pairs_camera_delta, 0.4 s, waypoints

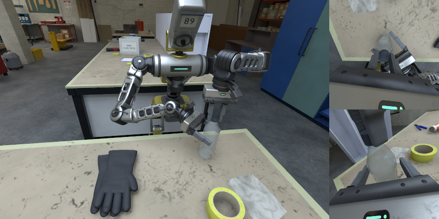R 193 105 633, 76 55 -35, -60 39 -70, 84. L 188 30 596, -3 86 51, -100 -6 4, 28. Camera 523, 3 -86 -51

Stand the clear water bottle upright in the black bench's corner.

R: position x=-27 y=-23 z=+10 rotation rx=+0.1 ry=-1.8 rz=-1.0 | L: position x=+12 y=-13 z=-6 rotation rx=+0.2 ry=-0.9 rz=-1.2 grip=-10
